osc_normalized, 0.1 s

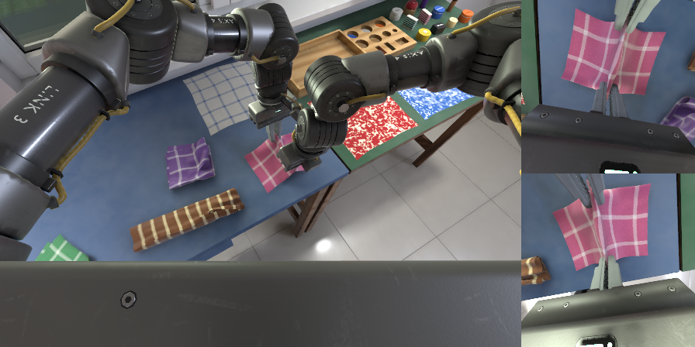R 448 -87 838, 20 11 -97, 48 -88 -1, 4. L 537 -39 838, -13 -8 -99, -48 88 -1, 8. Base. Head 0 62. Camera 115 0 1413, 47 0 -88, 0 -100 0

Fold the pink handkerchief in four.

[-0.002, 0.000, 0.047, 0.000, 0.002, 0.010, 1.00, -0.001, 0.010, 0.048, -0.001, -0.007, 0.014, 0.91, 0.000, 0.000, 0.000, 0.000, 0.000]
